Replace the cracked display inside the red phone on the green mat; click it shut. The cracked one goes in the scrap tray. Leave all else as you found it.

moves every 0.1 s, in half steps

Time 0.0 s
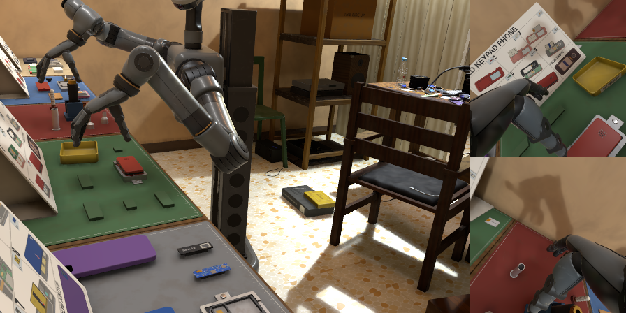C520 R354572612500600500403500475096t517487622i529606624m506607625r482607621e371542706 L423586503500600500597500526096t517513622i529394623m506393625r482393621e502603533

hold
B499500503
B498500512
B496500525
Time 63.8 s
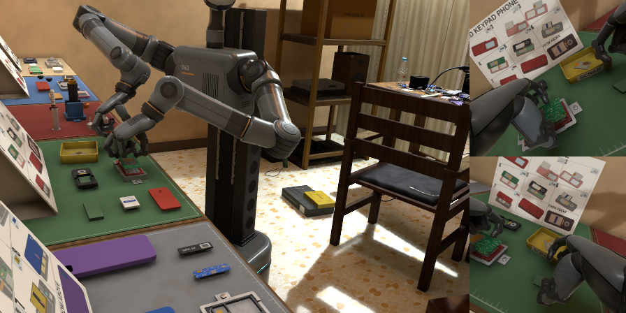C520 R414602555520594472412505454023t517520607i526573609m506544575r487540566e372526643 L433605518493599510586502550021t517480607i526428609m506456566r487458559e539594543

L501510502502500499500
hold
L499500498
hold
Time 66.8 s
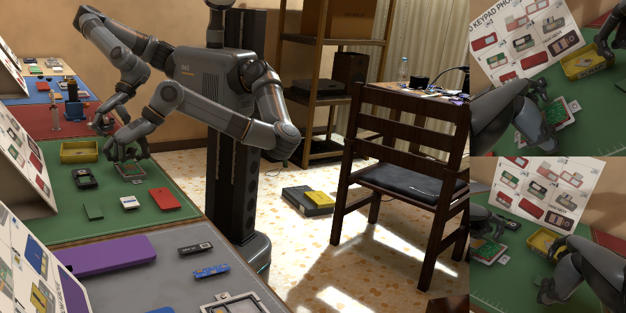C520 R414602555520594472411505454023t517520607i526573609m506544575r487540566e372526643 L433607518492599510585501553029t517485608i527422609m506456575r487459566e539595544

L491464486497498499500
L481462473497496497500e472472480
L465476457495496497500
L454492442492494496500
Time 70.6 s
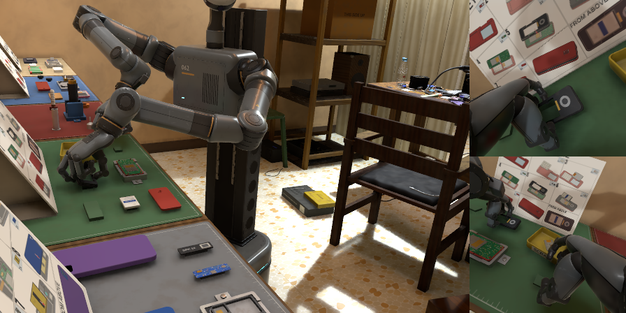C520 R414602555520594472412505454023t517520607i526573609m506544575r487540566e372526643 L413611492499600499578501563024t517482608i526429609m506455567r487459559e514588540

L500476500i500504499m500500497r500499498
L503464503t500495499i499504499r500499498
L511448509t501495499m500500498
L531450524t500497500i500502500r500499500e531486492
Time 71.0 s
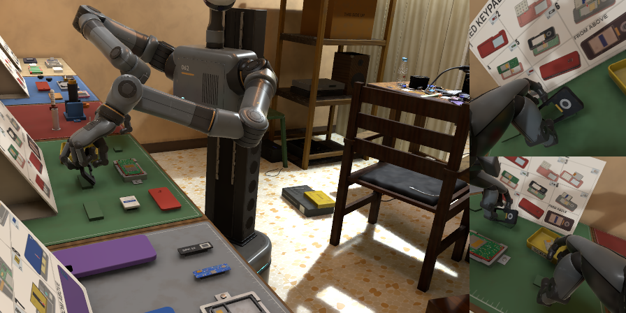C520 R414602555520594472412505454023t517520607i526573609m506544575r487540566e372526643 L415602493498600499578502563016t518476606i526433608m506455564r486458556e514585538

L557474545t500497500i500502500e562504497
L576496557502502499500t500501501i500501501m500501511r500502510
L581504562t500497501i500503501
L563506551502502499500t500496501i500504501
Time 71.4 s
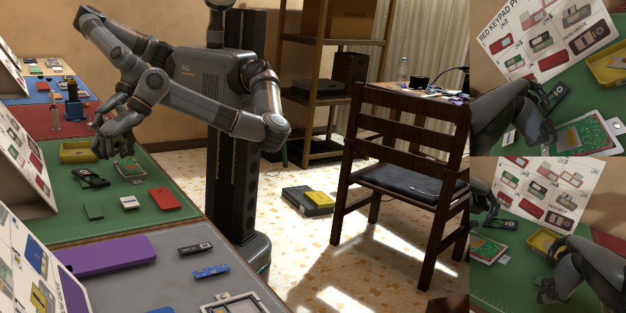C520 R414602555520594472412505454023t517520607i526573609m506544575r487540566e372526643 L431601505498600499578502562012t518474608i526435609m506457574r487460565e530588539

L531506526i500504500
Lt500497500i500505500
Lt500497500i500505500
L500500500500500500500i500505500
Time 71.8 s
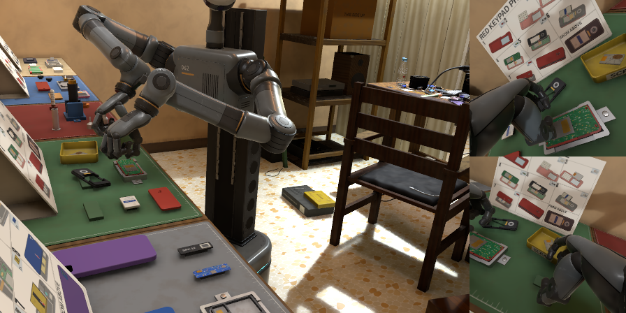C520 R414602555520594472412505454023t517520607i526573609m506544575r487540566e372526643 L433601507498600499578502562005t518470608i525441609m506456575r487459566e535589540

Lt500497500i500505500
Lt500497500i500505500
Lt500496500i500505500
Lt500496500i500504500
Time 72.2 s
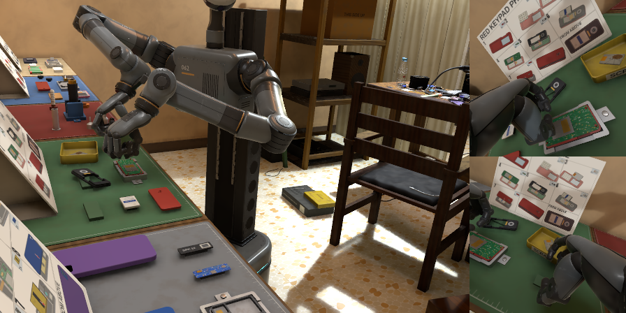C520 R414602555520594472411505454023t517520607i526573609m506544575r487540566e372526643 L433601507498600499578502562000t518466608i524448609m506456575r487459566e535589540

Lt500495500i500503500
L494500496499496503500t500502499i501491500
L482502483497484505500t499509499i501485500
L470506474497476509500t500515501i502481500
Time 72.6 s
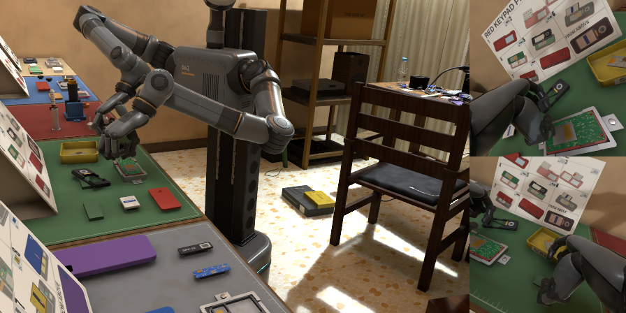C520 R414602555520594472411505454023t517520607i526573609m506544575r487540566e372526643 L430601504496600498573505568006t517470607i525438609m506456575r487459566e533589540

L465508469497472511500t500517500i502482500
L467506469495472510500t500512500i501487500
L467506471495472510500t500508500
L467510471495474510500
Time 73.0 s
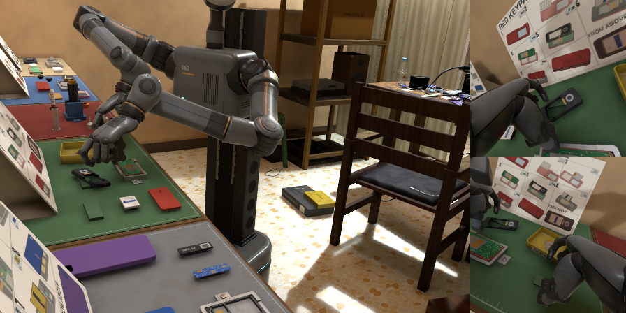C520 R414602555520594472411505454023t517520607i526573609m506544575r487540566e372526643 L423603498489599494557511582029t517485608i527422609m506456575r487459566e526591541

L470520474495476510500
L479524480496480508500
L490522489
L497514497
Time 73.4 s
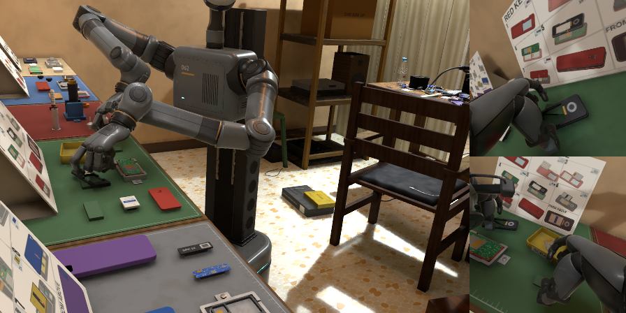C520 R414602555520594472411505454023t517520607i526573609m506544575r487540566e372526643 L419608494486599491547515587030t517486608i527422609m506456575r487459566e520594542

hold
L501502502
hold
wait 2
L500508500
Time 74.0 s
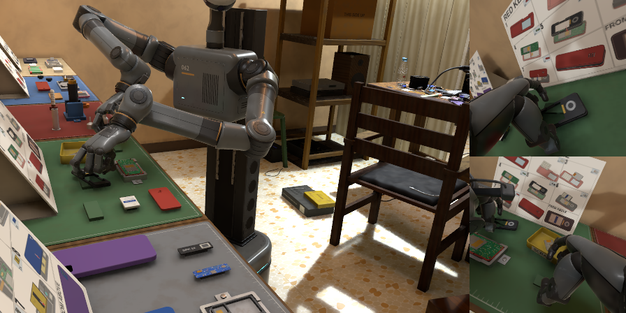C520 R414602555520594472412505454023t517520607i526573609m506544575r487540566e372526643 L419608494486599491547515587030t517486608i527422609m506456575r487459566e521594542

L498518501502500499500
L498520501
L498514501
L500508500
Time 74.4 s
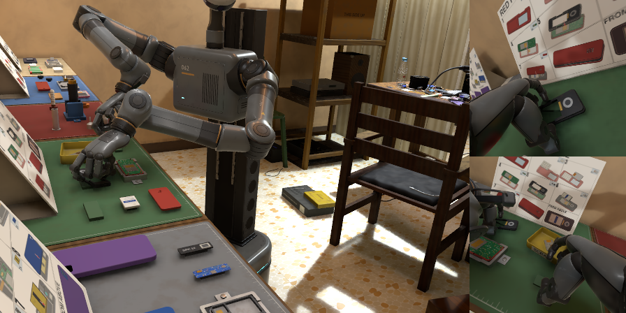C520 R414602555520594472411505454023t517520607i526573609m506544575r487540566e372526643 L418612494486599492547514587030t517486608i527422609m506456575r487459566e521595543

hold
hold
hold
Lt500495499i500505500
hold
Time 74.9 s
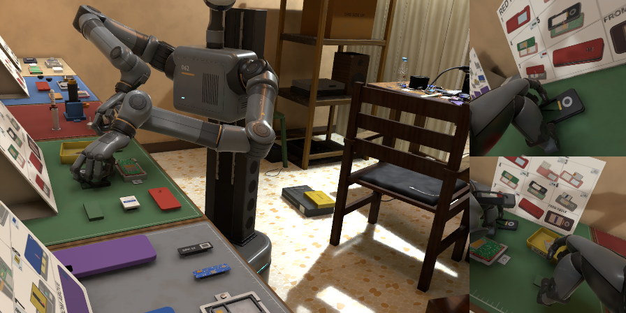C520 R414602555520594472412505454023t517520607i526573609m506544575r487540566e372526643 L418612494486599492547514587027t517484608i527424609m506456575r487459566e521596543

Li500505500
Lt500499500i500501500
Lt501497500i500503499m500500498r500500498
Lm500500497r500500497
Lt501496499i500505498m500500497
Lt500496499m500500497r500500497
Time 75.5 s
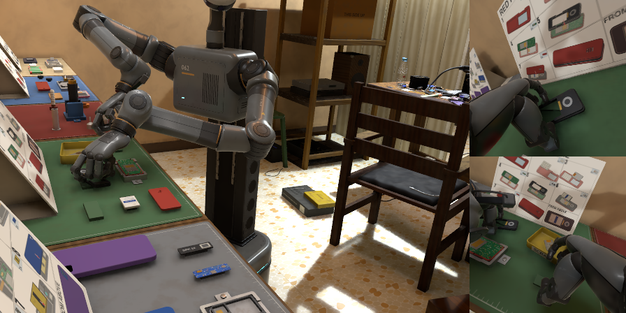C520 R414602555520594472412505454023t517520607i526573609m506544575r487540566e372526643 L418612494486599492547514587026t517483608i527425609m506456572r487459564e521596543

Lm500500497r500500497
Lt500495499m500500497
Lm500500497r500500497
L500498500
L500492500m500500497r500499497
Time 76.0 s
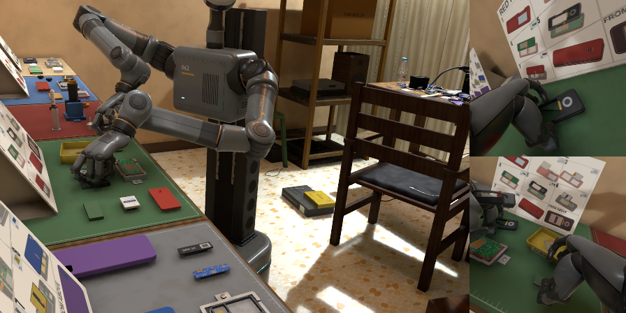C520 R414602555520594472412505454023t517520607i526573609m506544575r487540566e372526643 L418612494486599492547514587026t517483608i527425609m506456568r487459559e521596543

L500482500
L500474500t501495499m500500497r500499498
L501464502500502500500
L506448506501506497500e502474487
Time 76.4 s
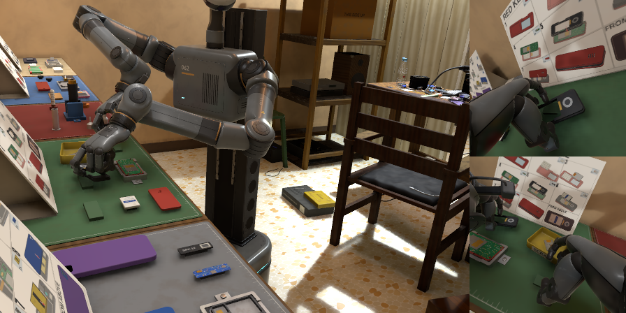C520 R414602555520594472412505454023t517520607i526573609m506544575r487540566e372526643 L418607494486599492547514587026t517483608i527425609m506456564r487458557e520594542

L518452517503512495500e515474487
L535474529504520492500
L544496538503526491500
L545500540503528491500
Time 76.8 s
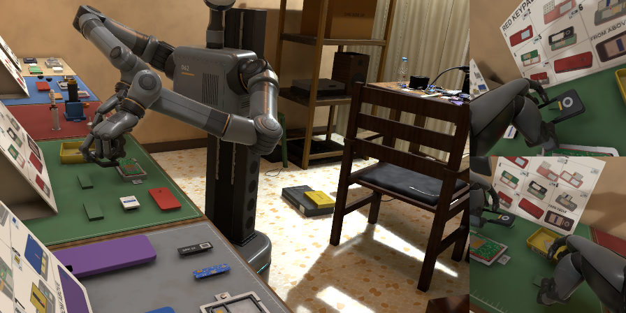C520 R414602555520594472412505454023t517520607i526573609m506544575r487540566e372526643 L425600500490599495559510580026t517483608i527425609m506456564r487458557e527591540

L544502538505528490500
L544502538505528490500
L539508536505524490500
L531520530503520491500
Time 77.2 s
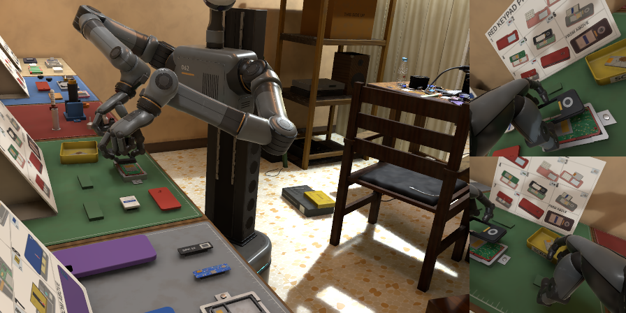C520 R414602555520594472412505454023t517520607i526573609m506544575r487540566e372526643 L434601508496600499575504566026t517483608i527425609m506456564r487458557e536591541

L520524517503512495500
L509520508503506497500
L503514501
hold
